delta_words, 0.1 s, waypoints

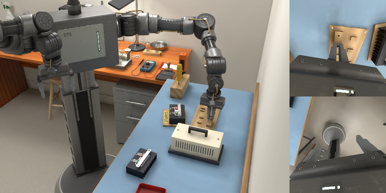R -364 633 1079, 0 100 0, -91 0 -42, 110. L 320 897 1254, 0 100 0, -89 0 46, 8. Base. Camera 941, -1 52 85, 100 1 0

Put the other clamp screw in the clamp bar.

R right 0 L left 14 up 66 near 10 ccw 1 close 2 B500500500
